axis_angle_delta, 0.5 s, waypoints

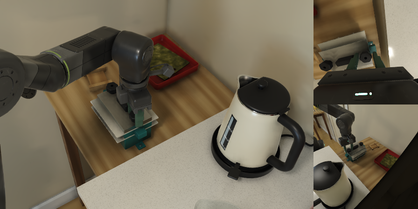R 394 -414 111, 0 0 -100, -99 -13 0, 43. Camera -223 -273 838, 65 -21 -73, -28 -96 3

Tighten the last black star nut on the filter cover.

position: 0.0 0.0 0.0; rotation: -0.01 0.00 1.00 23.6; gripper: 2.5
